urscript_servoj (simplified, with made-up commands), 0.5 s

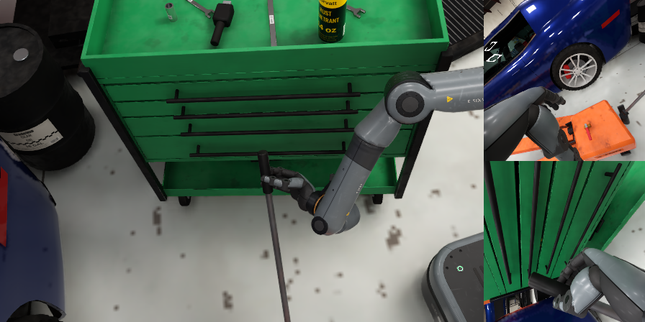R joints 79 39 -123 67 -148 79 95, 654 -403 715, 84 -49 24, -20 -68 -71, 20, tips 15 20 124, 24 57 123, 6 58 122, -13 56 120. L joints 30 53 -13 126 45 -98 44, 555 243 921, 0 0 -100, -100 0 0, 96, tips 17 13 122, 29 -106 123, 6 -107 125, -18 -107 121. Torso joints 504. Camera 753 205 1907, -3 -49 -87, -95 28 -12
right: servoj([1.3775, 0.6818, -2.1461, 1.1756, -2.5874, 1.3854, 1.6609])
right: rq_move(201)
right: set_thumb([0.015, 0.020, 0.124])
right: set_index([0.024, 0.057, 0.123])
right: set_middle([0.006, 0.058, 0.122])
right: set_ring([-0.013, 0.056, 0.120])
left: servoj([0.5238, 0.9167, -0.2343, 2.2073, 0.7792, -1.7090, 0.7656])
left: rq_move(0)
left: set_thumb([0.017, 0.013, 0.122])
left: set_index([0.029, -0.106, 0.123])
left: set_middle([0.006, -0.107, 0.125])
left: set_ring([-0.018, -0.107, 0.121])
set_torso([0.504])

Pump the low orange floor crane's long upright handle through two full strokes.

right: servoj([1.5108, 0.5430, -2.1322, 1.1894, -2.5190, 1.6308, 1.4488])
right: rq_move(241)
right: set_thumb([0.020, 0.058, 0.112])
right: set_index([0.023, 0.045, 0.118])
right: set_middle([0.006, 0.055, 0.121])
right: set_ring([-0.014, 0.055, 0.119])
left: servoj([0.5314, 0.9149, -0.2413, 2.2043, 0.7772, -1.7115, 0.7679])
